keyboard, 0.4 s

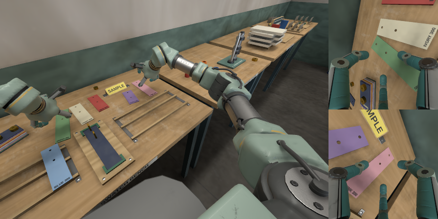R -112 393 694, -45 74 50, 39 -34 86, 72, tips 0 -44 147, 38 22 147, -38 22 147. L -443 397 413, -31 78 55, 94 32 8, 72, tips 0 44 147, 38 -22 146, -38 -22 146. Base. Camera 464, 0 67 74, 100 0 0

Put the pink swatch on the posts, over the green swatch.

L> d1 f30 w1
